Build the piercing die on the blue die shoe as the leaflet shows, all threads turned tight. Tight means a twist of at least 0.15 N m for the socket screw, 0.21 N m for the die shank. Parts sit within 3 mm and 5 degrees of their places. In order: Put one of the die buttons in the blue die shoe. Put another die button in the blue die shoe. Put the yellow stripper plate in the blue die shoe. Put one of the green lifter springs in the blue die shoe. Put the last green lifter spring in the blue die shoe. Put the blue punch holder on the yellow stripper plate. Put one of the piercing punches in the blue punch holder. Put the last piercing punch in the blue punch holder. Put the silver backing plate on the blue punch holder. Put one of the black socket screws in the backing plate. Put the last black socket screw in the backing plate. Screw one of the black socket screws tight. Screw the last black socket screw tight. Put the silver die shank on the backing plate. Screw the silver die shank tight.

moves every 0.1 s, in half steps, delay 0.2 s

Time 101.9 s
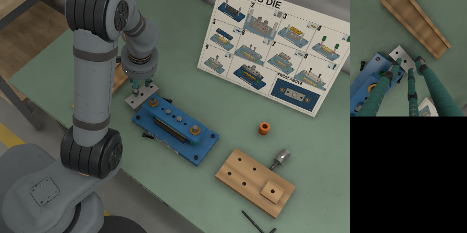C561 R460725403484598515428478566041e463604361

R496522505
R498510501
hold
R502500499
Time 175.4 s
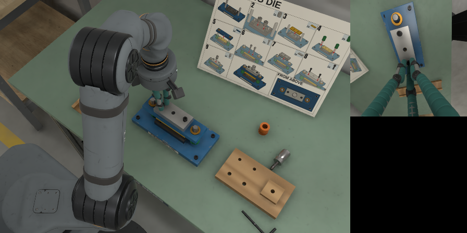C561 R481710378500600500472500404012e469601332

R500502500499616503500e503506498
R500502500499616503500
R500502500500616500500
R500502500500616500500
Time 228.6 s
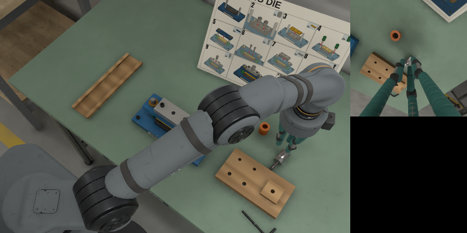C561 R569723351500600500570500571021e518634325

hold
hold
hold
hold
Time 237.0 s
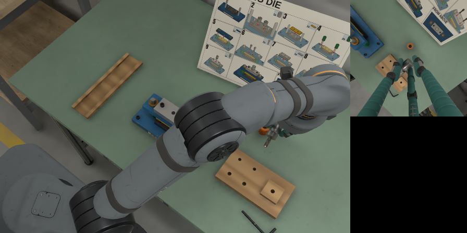C561 R556698354496595530553476581033e508616310

R425480524547462505500
R422484521547462505500
R422488523549464505500
R422492523549464505500
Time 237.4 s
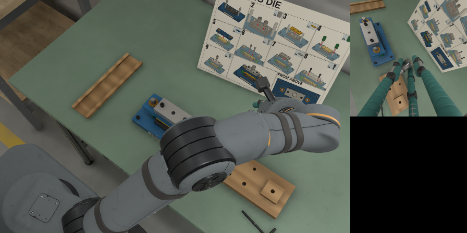C561 R540693359481579558531449580033e503612297

R422494521548464504500
R422496521548464504500
R421498519548464504500
R421500519548464504500e531566513
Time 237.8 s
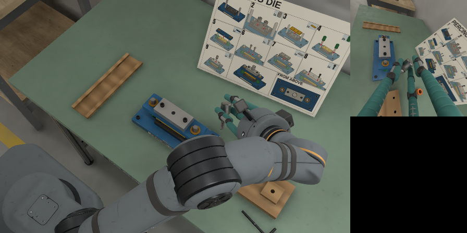C561 R523691364461554575514423562033e505617292

R421500519548462504500e527574523
R422502516548462504500
R426504516545466503500
R433504516541468504500
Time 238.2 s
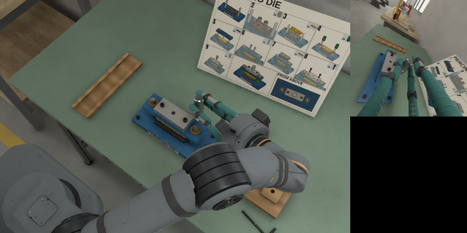C561 R506691368439525575502406533033e511630295

R443506512534474504500
R458512509526482502500
R474512505514490500500
hold
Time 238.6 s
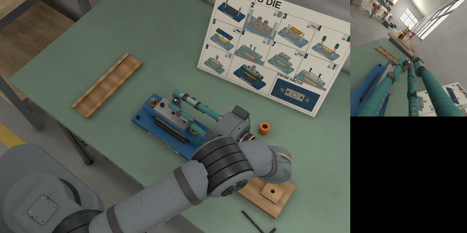C561 R493692370424505565500400507033e515644304

R497500499
R499498498500500500500
hold
hold
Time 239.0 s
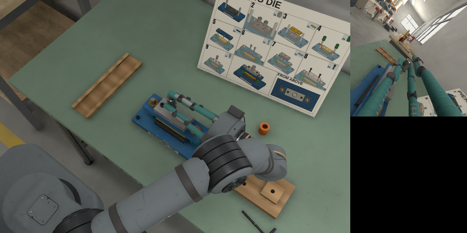C561 R490694371421501562500400501033e515648307

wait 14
R500502500501500502500
R503506501
R503508501
R503508501
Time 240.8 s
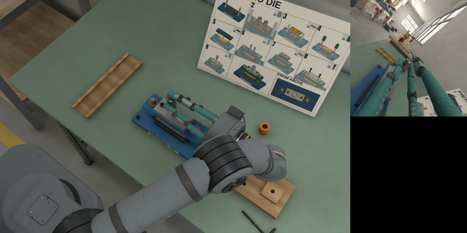C561 R490694371421500562501400501033e515648307

R502508499
R500508500
R500510500
R500510500
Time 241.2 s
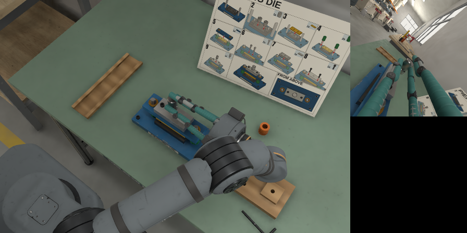C561 R490696371421500562501400501033e516650307

R500508500
R500508500
R500508500
R500510500
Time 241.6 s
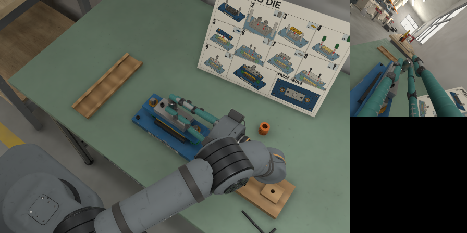C561 R490698371421500562501400501033e517652307

R500510500
R500508500
R500508500
R499508498
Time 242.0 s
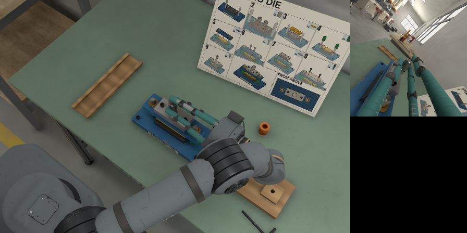C561 R490701371421500562501400500033e517654308

R499510498
R500510500
R500506500
hold
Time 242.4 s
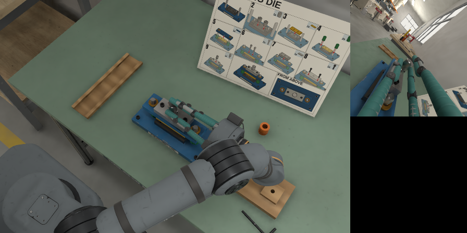C561 R490702371421500562501400501033e517655308

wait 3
R500502500500500500510
R500502500500500500508
hold
hold
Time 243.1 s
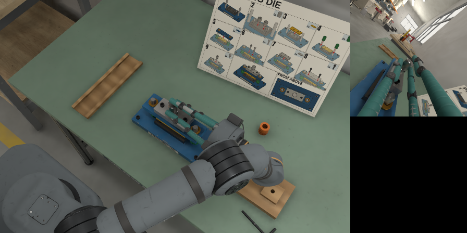C561 R490703371421499562501400500033e518656308

hold
R510500493
R524500482
R529484476501498497500
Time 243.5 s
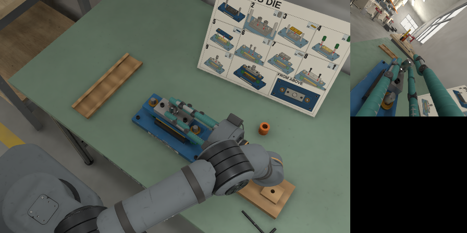C561 R490703371421499562501400500041e518656308

R528462477500494493500
R516450484501484480500
R499450496504474466500
R489462505505468458500
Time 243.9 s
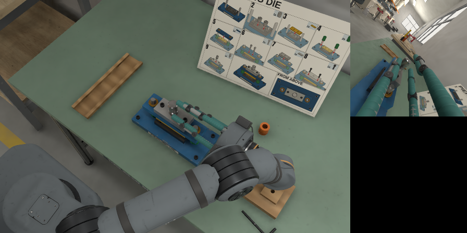C561 R496699366420502560498400500041e519654305

R486478507508466454500
R487488506507466452500
R489494505505466453500e469460533
R490498507505466453500
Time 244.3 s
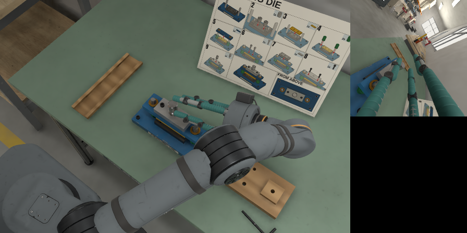C561 R495691366413525543469405493041e516641310

R492500506505466453500
R492502506506466455500
R492504506508466454500
R492504506507466452500
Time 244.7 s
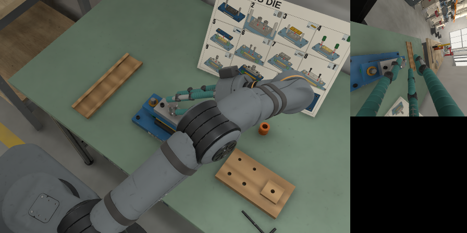C561 R493690367419555522441423477041e508632317

R493504504504466452500
R494504506505466453500
R496504508505466453500
R496504508505466453500
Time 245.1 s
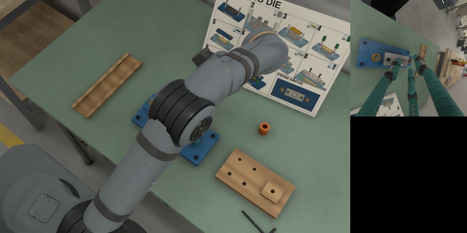C561 R491692368440580507426449456041e496622321

R496504508507466452500
R494504506505468453500
R496504505505470458500e436482483
R497506507504476466500
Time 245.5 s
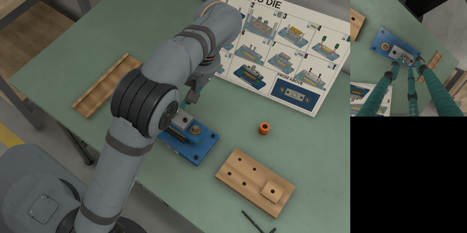C561 R490693370472596499428478435041e481614320

R499508506503484476500
R499506503501492487500
hold
R500500500500498500500
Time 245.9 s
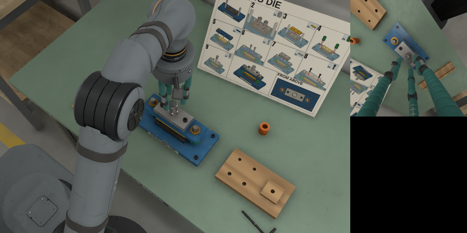C561 R489694371498600500438499422041e470611317

hold
hold
hold
hold
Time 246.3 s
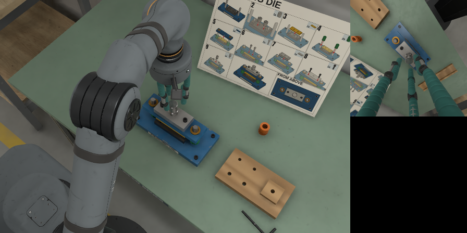C561 R489694371500600500439500421041e469611317

hold
R498514501
R498526501
R498532501
R498530501
R498524501
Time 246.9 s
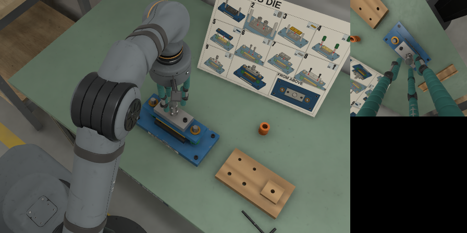C561 R489697372500600500439500421041e469612318

R500518500
R500510500
R499502498500502500500
R500500500
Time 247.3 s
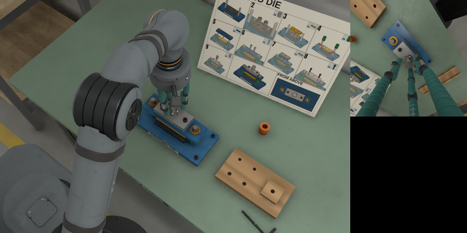C561 R489703372500600500439500421041e469613319

hold
R500500500500500500460
hold
hold
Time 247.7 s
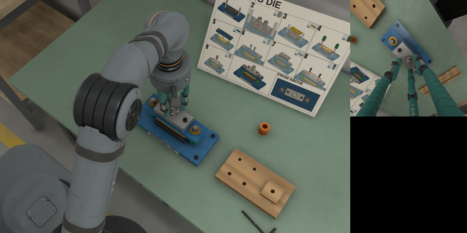C561 R489703372500600500439500421041e469614319

hold
hold
hold
hold
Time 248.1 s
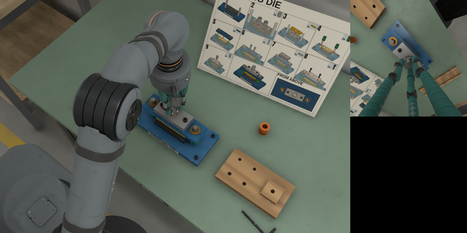C561 R489703372500600500439500421027e469613319

hold
R500500500500506500500
R500500500500542500500
R500500500500580500500
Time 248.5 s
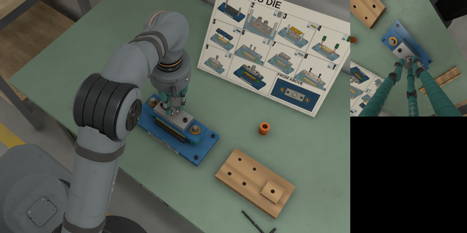C561 R489703372500600500438500421027e469613319

R500500500500596500500
R500500500500598500500
R500500500500598500500e502488499
R500500500500598500500
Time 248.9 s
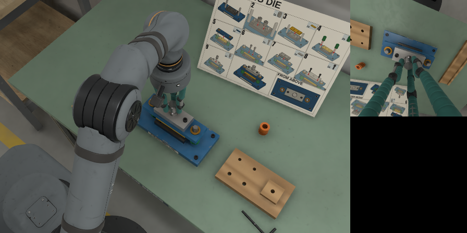C561 R489703372500600500405500469026e469614318

R500500500500600500500
R500500500500600500500
R500500500500600500500
R500500500500592500500
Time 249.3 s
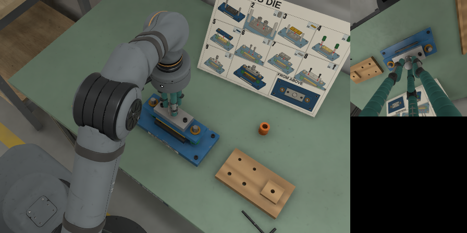C561 R489703372500600500410500543026e469613318

R500500500500556500500
hold
R500500500500502500500
hold
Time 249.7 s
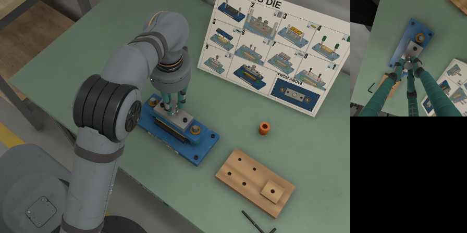C561 R489703372500600500444500583026e469614318

R500500500500508500500
R500500500500548500500e502490499
R500500500500590500500
R500500500500608500500
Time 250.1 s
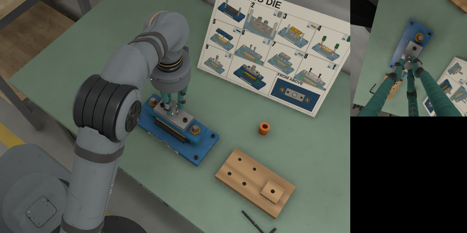C561 R489703372500600500446500584026e469614318

R500500500500612500500
R500500500500612500500
R500500500500612500500e501494502
R500500500500612500500
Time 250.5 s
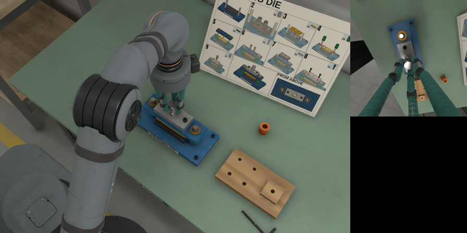C561 R489703372500600500529500596027e469614319

R500500500500606500500
R498500501500566500500
hold
hold
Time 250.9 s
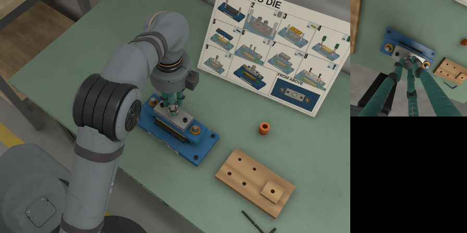C561 R489703372500600500588500547026e469614319

hold
R500500500500452500510
R500500500500404500508
R500500500500386500500
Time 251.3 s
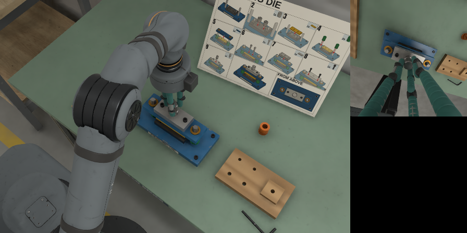C561 R489703372500600500588500548027e469614319

R500500500500386500500
R500500500500386500500
R500500500500386500500
R501500502500384500500
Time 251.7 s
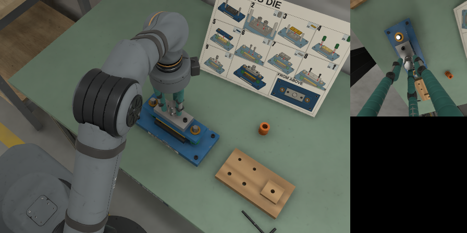C561 R489703372500600500522500598035e469611319

R501500502500384500500e502494499
R500500500500386500500
R499498498500386500500
R500500500500386500500
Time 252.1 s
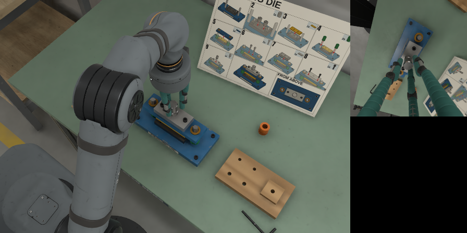C561 R489704372500600500438500579035e470609319

R500502500499386498500
R500500500499386498500e499500503
R500498500499386498500
R500500500500386500500
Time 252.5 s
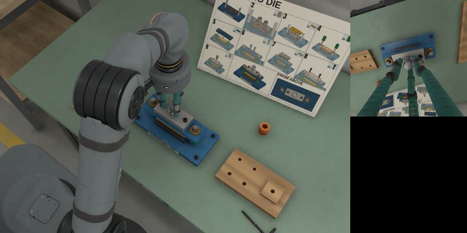C561 R489703372500600500400500504035e471607320

R500500500500386500500
R500500500499386498500
R500500500499386498500
R500500500500384500500e501502502
